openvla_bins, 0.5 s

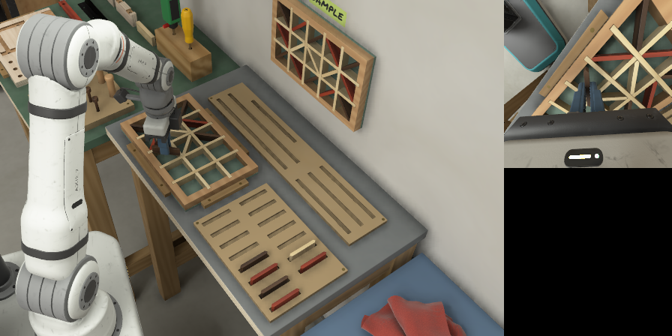R -204 -49 1385, 0 66 75, 16 -74 66, 7. Camera 1049, 0 -66 -75

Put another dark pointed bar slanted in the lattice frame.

127 130 131 127 129 129 0
